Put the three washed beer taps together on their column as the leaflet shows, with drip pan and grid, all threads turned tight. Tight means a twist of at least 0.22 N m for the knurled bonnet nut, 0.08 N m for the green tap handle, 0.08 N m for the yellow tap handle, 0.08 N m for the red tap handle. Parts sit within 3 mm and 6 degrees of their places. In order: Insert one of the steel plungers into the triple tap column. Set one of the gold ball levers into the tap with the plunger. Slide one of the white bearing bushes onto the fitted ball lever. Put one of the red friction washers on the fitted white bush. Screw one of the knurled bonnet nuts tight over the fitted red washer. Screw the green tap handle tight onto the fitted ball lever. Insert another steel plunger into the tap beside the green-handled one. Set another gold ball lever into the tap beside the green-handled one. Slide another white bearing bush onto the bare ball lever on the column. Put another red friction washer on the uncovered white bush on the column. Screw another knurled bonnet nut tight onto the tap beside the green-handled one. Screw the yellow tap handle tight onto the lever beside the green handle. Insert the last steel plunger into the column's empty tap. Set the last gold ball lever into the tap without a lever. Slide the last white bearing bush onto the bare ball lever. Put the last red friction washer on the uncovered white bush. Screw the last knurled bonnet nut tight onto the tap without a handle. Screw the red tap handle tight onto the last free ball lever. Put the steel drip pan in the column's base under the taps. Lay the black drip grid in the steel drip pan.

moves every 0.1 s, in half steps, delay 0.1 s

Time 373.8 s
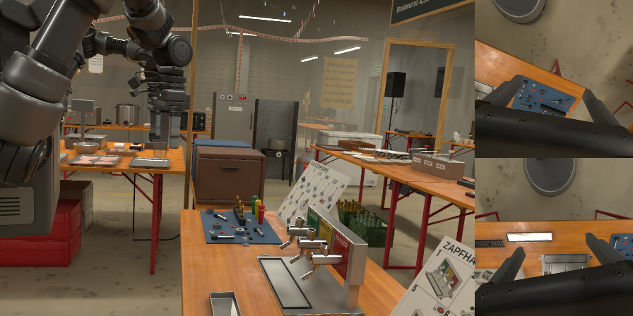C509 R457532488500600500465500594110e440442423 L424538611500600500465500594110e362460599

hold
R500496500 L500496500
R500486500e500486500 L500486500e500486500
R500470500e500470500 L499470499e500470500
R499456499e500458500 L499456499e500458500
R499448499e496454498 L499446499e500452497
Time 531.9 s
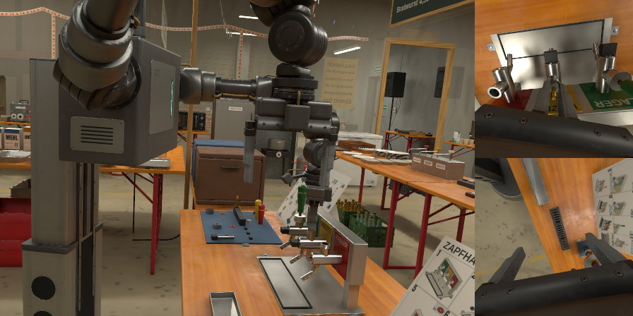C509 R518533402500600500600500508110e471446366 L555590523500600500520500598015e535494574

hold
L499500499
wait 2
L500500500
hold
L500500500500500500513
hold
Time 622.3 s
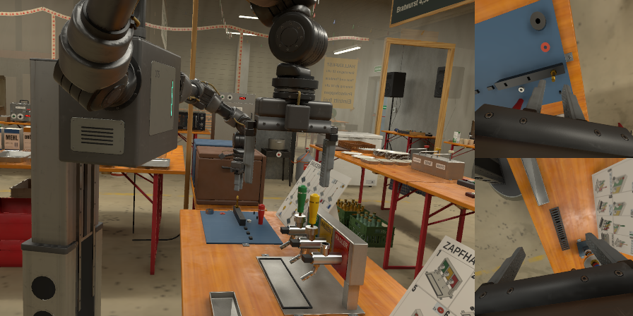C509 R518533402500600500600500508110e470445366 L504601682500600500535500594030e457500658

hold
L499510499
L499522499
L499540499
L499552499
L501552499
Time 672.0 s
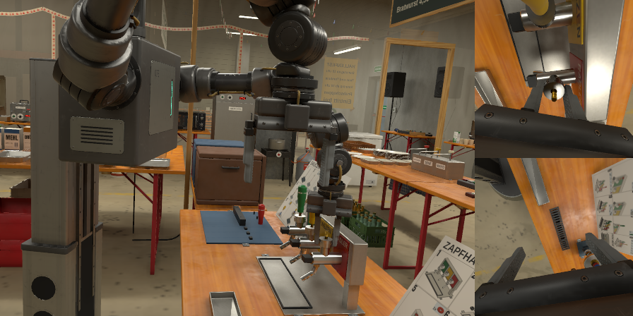C509 R518533402500600500600500508110e470445366 L559591496500600500594500467034e533488542

L501504501501626499500e499502496
L501504501500626500500e499500496
L500504500500626500500e500504500
L500504500500624500500e500506500
L501504499500626500500e499502496
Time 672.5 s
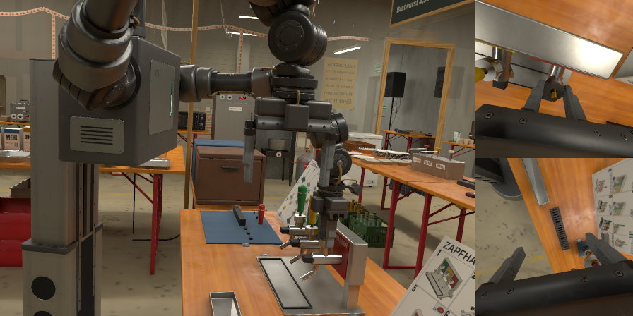C509 R518533402500600500600500508110e470445366 L559591496500600500511500401034e533488542

L501504499500626500500e499504496
L501504499500626500500e501504501
L501504499500626500500e501502501
L500504500500624500500e500506500
L500504500500626500500
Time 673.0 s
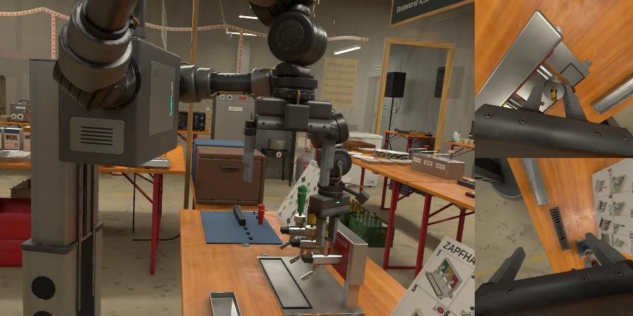C509 R518533402500600500600500508110e470445366 L559591496500600500416500446034e533489542

L500504500500626500500e500500500
L500504500500620500500e500510500
L500504500500576500500
L500504500500530500510
L500504500500506500508
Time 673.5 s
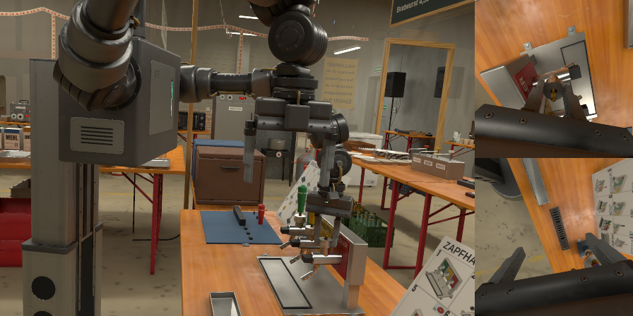C509 R518533402500600500600500508110e470445366 L559591496500600500409500541034e533489542

hold
hold
L501500499500492500500
L500498500500450500500
L500498500500406500500
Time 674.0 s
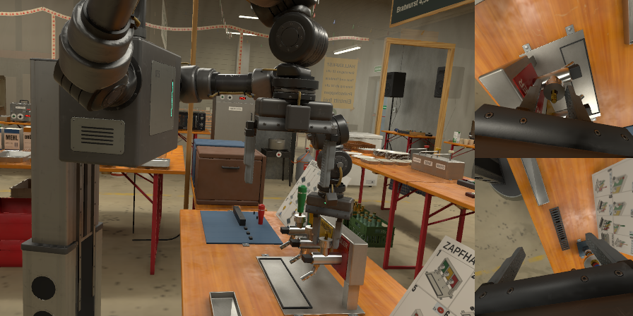C509 R518533402500600500600500508110e470445366 L559592496500600500409500542042e533489542

L500500503500382500500
L501502501500376500500
L500502500500376500500
L500500500500376500500
L499500501501378499500e500518506
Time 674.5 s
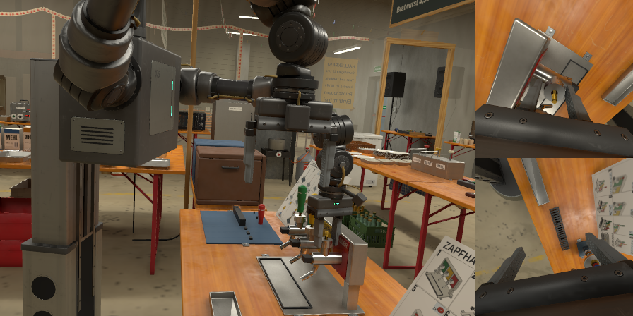C509 R518533402500600500600500508110e470445366 L559592495500600500415500447042e534497545

L499500501501376499500e500506500
L499498499500376500500e500502500
L500498500500376500500e500496497
L499502501500378500500e502492496
L500500500500376500500e500494497
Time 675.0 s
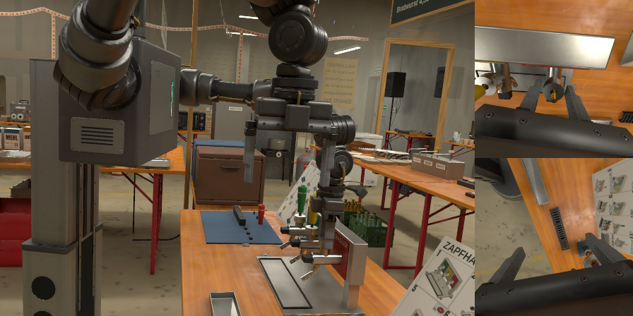C509 R518533402500600500600500508110e470445366 L559591496500600500510500401042e534499546

L500500500500376500500e500502500
L500500500500374500500e501504499
L500500500500376500500e500500500
L500498500500378500500e501500499
L500500500500376500500e500502500
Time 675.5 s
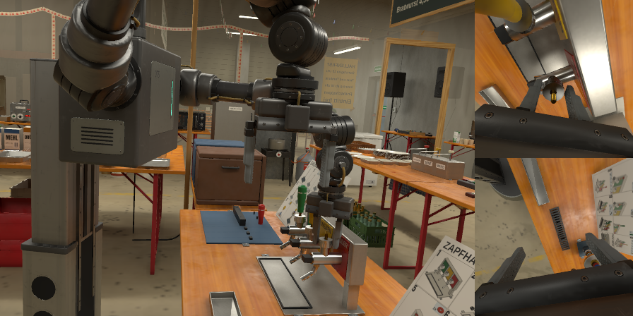C509 R518533402500600500600500508110e470446366 L559592496500600500594500465042e534499546

L500500500500376500500e500502500
L499500501500376500500e501496499
L499500501500376500500e501502501
L500500500500376500500e500500500
L500500500500384500500
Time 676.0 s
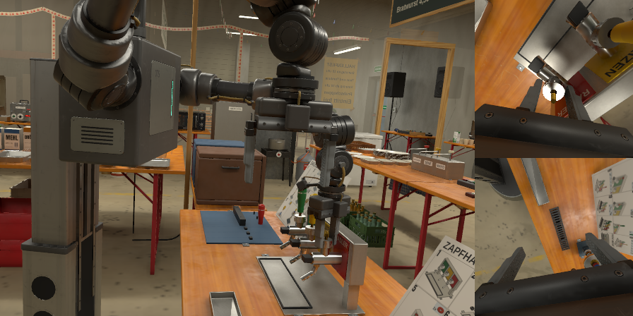C509 R518533402500600500600500508110e470445366 L559591496500600500573500568042e534499546

L500498500500426500500
L499500501500470500492
L500500500
L500500500500500500492
L499500501500502500492
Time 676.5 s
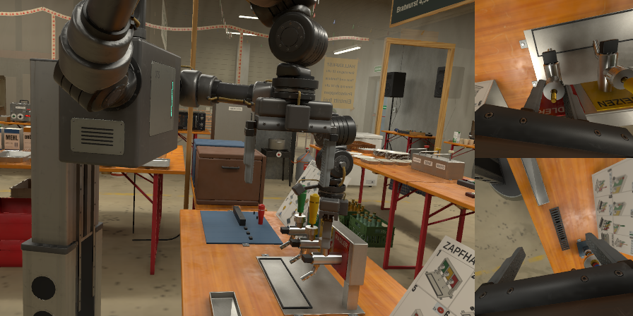C509 R518533402500600500600500508110e470446366 L559591496500600500525500597034e534501546

hold
L499500501500500500492
L499500501500508500500
L499500501500550500500e500482494
L499500501500594500500
